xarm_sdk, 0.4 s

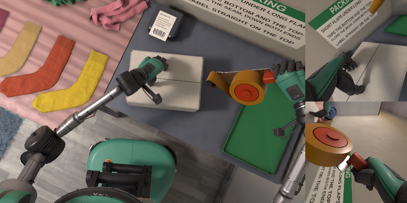R 511 -506 375, 82 -20 -53, 45 80 39, 0, tips 37 73 95, 19 34 98, 6 30 77, -8 26 75, -19 26 79. L 493 -124 150, -4 -11 -99, -84 55 -3, 60, tips 15 -10 125, 21 -84 126, 4 -84 126, -12 -85 122, -27 -85 110. Base. Camera 269 -131 1199, 12 2 -99, 8 -100 -1
right.set_servo_cartesian([511.5, -506.2, 374.9, 143.8, 48.6, 121.8])
right.set_gripper_position(0)
right.move_thumb(36.7, 72.5, 95.3)
right.move_index(18.6, 34.0, 97.8)
right.move_middle(5.7, 30.1, 77.0)
right.move_ring(-7.8, 25.6, 74.7)
right.move_little(-18.6, 25.6, 79.0)
left.set_servo_cartesian([493.3, -124.5, 150.2, -178.5, -6.3, -123.3])
left.set_gripper_position(528)
left.move_thumb(15.1, -9.5, 125.0)
left.move_index(21.0, -84.3, 125.5)
left.move_middle(4.1, -84.1, 125.8)
left.move_ring(-12.0, -85.4, 121.7)
left.move_little(-26.9, -84.6, 110.5)
base.move(0.0, 0.0, 0.0)

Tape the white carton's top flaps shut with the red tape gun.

right.set_servo_cartesian([524.2, -484.5, 362.6, 144.0, 61.8, 133.5])
right.move_thumb(33.6, 83.5, 82.9)
right.move_index(17.7, 33.9, 96.3)
right.move_middle(5.4, 30.9, 73.9)
right.move_ring(-8.3, 25.7, 70.6)
right.move_little(-17.1, 24.4, 76.6)
left.set_servo_cartesian([492.2, -123.1, 141.5, -178.8, -6.4, -123.3])
left.set_gripper_position(543)
left.move_thumb(14.4, -9.2, 124.4)
left.move_index(20.9, -84.8, 125.5)
left.move_middle(3.9, -87.3, 126.9)
left.move_ring(-12.0, -85.2, 121.7)
left.move_little(-27.4, -87.5, 109.4)
base.move(0.1, 0.0, 0.0)
